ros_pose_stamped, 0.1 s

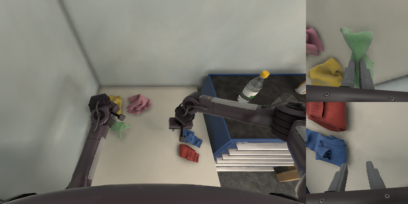R 465 -135 912, 14 0 -99, 0 100 0, 35. L 490 213 964, 13 1 -99, -84 53 -11, 8. Base. Head 0 54. Camera 129 0 1644, 58 0 -82, 0 -100 0
right_pose: {position: {x: 0.4654, y: -0.1354, z: 0.9120}, orientation: {x: 0.002, y: 0.997, z: 0.001, w: 0.071}}
right_gripper: {position: 0.0349}
left_pose: {position: {x: 0.4900, y: 0.2131, z: 0.9637}, orientation: {x: -0.485, y: 0.872, z: -0.030, w: 0.059}}
left_gripper: {position: 0.0078}
base: {forward: 0.0000, left: 0.0000, turn_left: 0.000}
head: {pan: 0.000, tilt: 0.949}

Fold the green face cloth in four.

right_pose: {position: {x: 0.4653, y: -0.1357, z: 0.9120}, orientation: {x: 0.002, y: 0.997, z: 0.001, w: 0.071}}
left_pose: {position: {x: 0.4971, y: 0.2308, z: 0.9620}, orientation: {x: -0.541, y: 0.838, z: -0.035, w: 0.060}}
left_gripper: {position: 0.0059}
